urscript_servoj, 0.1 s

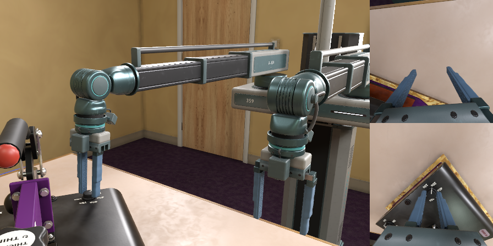R joints 3 234 229 -1 -85 -14, 934 -221 161, 9 -2 -100, -19 98 -4, 27. L joints 0 156 186 0 -90 0, 793 170 160, 0 0 -100, 0 100 0, 80. Torso joints 680. Camera 1349 357 500, -77 -58 -26, -60 80 0
servoj([0.0540, 0.234, 0.229, -0.0134, -1.4790, -0.2512]) # right
rq_move(170) # right
servoj([-0.0003, 0.156, 0.186, -0.0003, -1.5709, 0.0002]) # left
rq_move(0) # left
set_torso([0.680])

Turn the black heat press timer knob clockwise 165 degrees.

servoj([0.0562, 0.234, 0.229, -0.0050, -1.4801, 0.2023]) # right
rq_move(254) # right
